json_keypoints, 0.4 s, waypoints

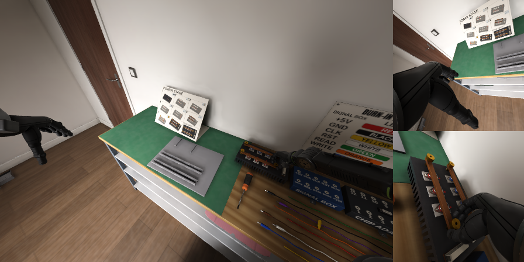R 488 -480 80, 0 0 -100, 100 -6 0, 25, tips 14 21 104, 20 59 105, 5 59 105, -8 33 52, -18 33 46. L 425 331 404, 0 0 -100, -100 0 0, 81, tips 13 10 103, 18 -89 104, 3 -90 105, -11 -90 102, -24 -88 86. Base. Camera 137 -11 663, 75 -10 -65, -13 -99 0
{"right": {"points": [487.8, -480.3, 200.4, 465.5, -479.1, 80.3, 510.9, -481.9, 80.5], "thumb": [13.7, 20.8, 104.5], "index": [19.6, 58.8, 105.0], "middle": [5.3, 58.9, 104.9], "ring": [-8.0, 33.5, 51.9], "little": [-18.3, 33.2, 46.3]}, "left": {"points": [425.4, 330.9, 524.1, 374.8, 330.9, 404.2, 475.4, 330.9, 403.9], "thumb": [12.6, 10.4, 103.3], "index": [17.7, -89.0, 104.3], "middle": [3.3, -89.5, 105.3], "ring": [-10.5, -90.1, 102.1], "little": [-23.7, -87.9, 85.7]}, "base": [0.0, 0.0, 0.000]}

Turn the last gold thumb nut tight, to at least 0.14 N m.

{"right": {"points": [487.2, -479.8, 200.2, 469.6, -478.9, 80.2, 505.4, -481.1, 80.3], "thumb": [12.2, 25.9, 104.5], "index": [19.9, 53.1, 105.3], "middle": [5.0, 54.1, 104.9], "ring": [-8.0, 33.5, 54.6], "little": [-17.9, 32.3, 50.3]}, "left": {"points": [424.9, 331.4, 524.0, 374.4, 331.4, 404.1, 475.0, 331.4, 404.0]}, "base": [0.3, 0.4, 0.000]}
